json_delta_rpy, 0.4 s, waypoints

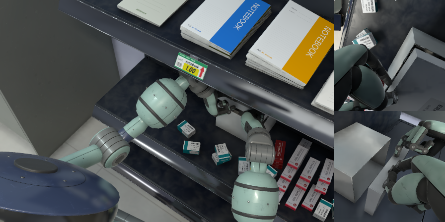R 689 -209 215, 90 -30 -31, 25 95 -17, 0, tips 33 78 95, 29 111 121, 6 40 64, -10 38 59. L 712 -93 199, 66 -65 -38, 45 -7 89, 3, tips 16 -39 123, 15 -69 125, 6 -45 62, -10 -43 56. Camera -107 -348 1250, 52 33 -79, 47 -88 -6

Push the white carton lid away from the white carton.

{"right": {"position": {"x": 1.3, "y": -0.3, "z": 0.0}, "rotation": {"roll": 0.0, "pitch": -0.2, "yaw": -0.5}, "thumb": {"thumb_x": -0.1, "thumb_y": 0.2, "thumb_z": 0.3}, "index": {"index_x": -2.0, "index_y": 0.5, "index_z": 0.0}, "middle": {"middle_x": 0.0, "middle_y": 0.0, "middle_z": -0.1}, "ring": {"ring_x": 0.0, "ring_y": 0.0, "ring_z": -0.1}}, "left": {"position": {"x": 0.1, "y": 0.6, "z": -0.3}, "grip": 0.29, "thumb": {"thumb_x": -1.1, "thumb_y": 20.1, "thumb_z": 1.1}, "index": {"index_x": 0.0, "index_y": -11.6, "index_z": 0.2}, "middle": {"middle_x": 0.0, "middle_y": 0.7, "middle_z": 8.1}, "ring": {"ring_x": 0.0, "ring_y": 2.0, "ring_z": 6.9}}}
